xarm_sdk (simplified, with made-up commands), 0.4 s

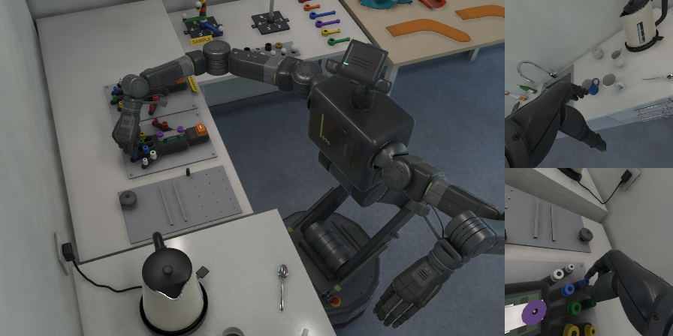R 583 -420 907, 3 4 -100, 75 66 5, 2, tips 15 35 124, 16 59 125, 6 45 63, -10 43 56, -22 42 51. L 352 503 1199, 0 0 -100, -100 0 0, 96, tips 15 12 123, 21 -106 124, 4 -106 125, -13 -107 122, -28 -104 102. Base. Camera 914 705 2250, -37 -50 -78, -83 55 4
right.set_servo_cartesian([583.0, -419.9, 907.0, 177.0, -0.4, 131.3])
right.set_gripper_position(14)
right.move_thumb(15.1, 35.3, 124.3)
right.move_index(16.0, 58.8, 125.4)
right.move_middle(6.4, 45.0, 63.1)
right.move_ring(-10.0, 43.2, 55.8)
right.move_little(-21.8, 41.8, 51.2)
left.set_servo_cartesian([352.4, 503.0, 1198.8, 180.0, -0.1, -90.0])
left.set_gripper_position(850)
left.move_thumb(15.0, 12.0, 123.1)
left.move_index(21.1, -105.6, 124.2)
left.move_middle(4.0, -106.2, 125.3)
left.move_ring(-12.6, -106.9, 121.5)
left.move_little(-28.2, -104.4, 102.2)
base.move(0.0, 0.0, 0.0)

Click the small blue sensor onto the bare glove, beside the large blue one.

right.set_servo_cartesian([582.1, -420.4, 900.3, 177.0, -0.4, 131.3])
right.set_gripper_position(0)
right.move_thumb(16.7, 47.2, 120.5)
right.move_index(17.8, 46.8, 121.4)
right.move_middle(6.3, 44.5, 63.1)
right.move_ring(-10.3, 42.7, 55.9)
right.move_little(-21.2, 41.0, 51.5)
left.set_servo_cartesian([352.4, 502.9, 1198.8, 180.0, -0.1, -90.0])
base.move(0.1, 0.1, 0.0)
